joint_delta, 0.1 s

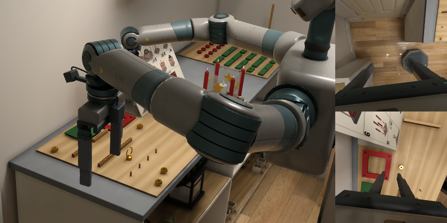R joints 84 36 -93 68 -92 82 -53, 733 -317 123, -1 0 -100, -100 9 1, 44. L joints -6 113 17 118 115 -88 32, 427 478 391, 0 0 -100, 0 -100 0, 128. Torso joints 783. Base. Camera -44 1377 1068, 30 -83 -47, -92 -38 8

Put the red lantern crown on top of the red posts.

R460468497425486457463500 L502499499501500499500500 B500500500
